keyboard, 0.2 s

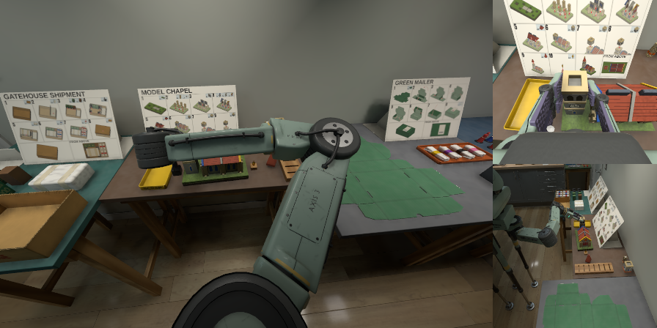R -220 339 474, -13 53 84, 99 0 15, 39. Base. Head -5 43. Camera 1346, 0 68 73, 100 0 0

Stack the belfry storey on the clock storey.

> f1 z12
